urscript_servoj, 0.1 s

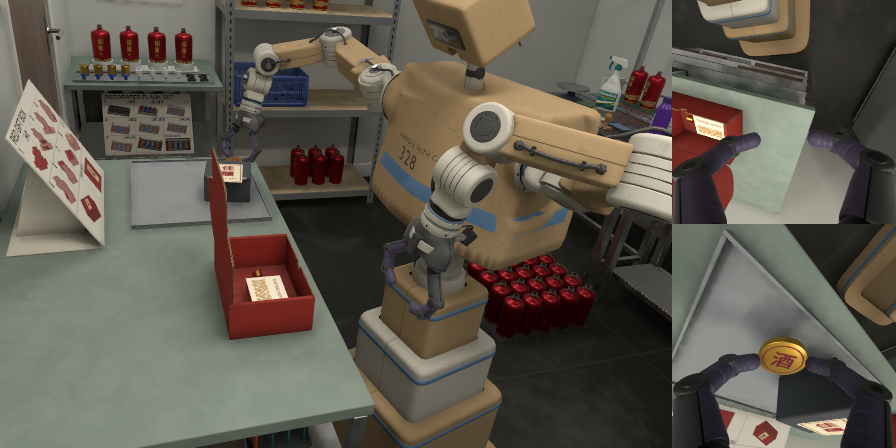R joints 64 107 -80 87 -56 23 -41, 243 -647 46, 34 15 -93, -45 89 -2, 47, tips 0 -33 131, 0 30 131. L joints 126 49 -104 131 -71 18 84, 339 233 168, 13 -21 -97, 3 98 -21, 48, tips 0 33 130, 0 -32 131. Torso joints 457. Base. Camera 860 771 685, -51 -72 -47, -84 53 10
servoj([1.1167, 1.8762, -1.3935, 1.5098, -0.9836, 0.4058, -0.7214]) # right
rq_move(161) # right
set_thumb([0.000, -0.033, 0.131]) # right
set_index([0.000, 0.030, 0.131]) # right
servoj([2.1917, 0.8638, -1.8079, 2.2779, -1.2470, 0.3199, 1.4585]) # left
rq_move(158) # left
set_thumb([0.000, 0.033, 0.130]) # left
set_index([0.000, -0.032, 0.131]) # left
set_torso([0.457])
set_base([0.000, 0.000, 0.0000])

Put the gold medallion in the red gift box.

servoj([1.1986, 1.9947, -1.3047, 1.6096, -1.0485, 0.4168, -0.7258]) # right
rq_move(191) # right
set_thumb([0.000, -0.023, 0.127]) # right
set_index([0.000, 0.014, 0.125]) # right
servoj([2.1906, 0.8647, -1.8085, 2.2785, -1.2464, 0.3184, 1.4579]) # left
set_base([0.000, 0.000, 0.0006])
